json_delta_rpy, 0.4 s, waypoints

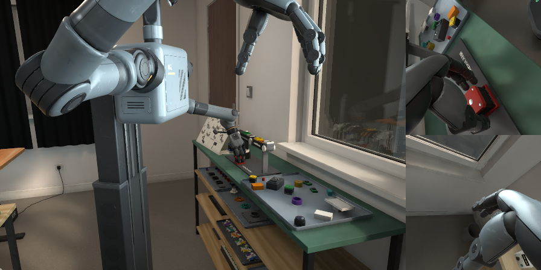R 457 -440 523, 0 0 -100, 98 -18 0, 96, tips 17 -13 122, 29 106 123, 6 107 125, -18 107 121. L 252 624 46, 18 23 -96, -50 86 11, 59, tips 17 -9 124, 27 -85 125, 6 -85 124, -13 -40 62. Base. Camera 464 -928 515, -25 94 -21, 97 26 -2

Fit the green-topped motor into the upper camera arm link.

{"right": {"position": {"x": 0.2, "y": 0.0, "z": 0.0}, "thumb": {"thumb_x": -0.1, "thumb_y": 0.1, "thumb_z": 0.0}}, "left": {"position": {"x": 0.6, "y": -1.3, "z": -0.1}, "grip": 0.61, "thumb": {"thumb_x": -0.8, "thumb_y": 1.0, "thumb_z": 0.1}, "index": {"index_x": 0.3, "index_y": 0.5, "index_z": 0.5}, "middle": {"middle_x": 0.0, "middle_y": 1.0, "middle_z": 0.0}, "ring": {"ring_x": 0.0, "ring_y": 0.0, "ring_z": 4.0}}}
